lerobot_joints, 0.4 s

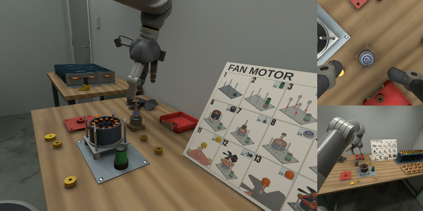R joints 53 49 32 59 -48 105 -96, 594 -358 949, -8 22 -97, 80 59 7, 71, tips 0 -57 176, 30 124 157, 0 37 166, -30 125 157. Torso joints 658. Camera 223 -852 1111, 66 67 -33, 73 -69 5
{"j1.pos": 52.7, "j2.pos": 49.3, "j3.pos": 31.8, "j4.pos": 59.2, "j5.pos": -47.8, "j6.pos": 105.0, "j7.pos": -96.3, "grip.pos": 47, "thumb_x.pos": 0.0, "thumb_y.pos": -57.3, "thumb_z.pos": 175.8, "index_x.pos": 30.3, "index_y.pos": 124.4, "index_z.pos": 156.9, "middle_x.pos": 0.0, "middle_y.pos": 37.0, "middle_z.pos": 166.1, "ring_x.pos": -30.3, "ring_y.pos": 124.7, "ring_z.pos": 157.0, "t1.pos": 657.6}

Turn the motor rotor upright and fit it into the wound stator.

{"j1.pos": 56.3, "j2.pos": 45.9, "j3.pos": 38.6, "j4.pos": 68.4, "j5.pos": -51.8, "j6.pos": 93.9, "j7.pos": -117.4, "grip.pos": 28, "thumb_x.pos": 0.0, "thumb_y.pos": -39.7, "thumb_z.pos": 162.5, "index_x.pos": 30.3, "index_y.pos": 124.5, "index_z.pos": 156.8, "middle_x.pos": 0.0, "middle_y.pos": 24.1, "middle_z.pos": 159.9, "ring_x.pos": -30.3, "ring_y.pos": 123.9, "ring_z.pos": 157.3, "t1.pos": 656.9}
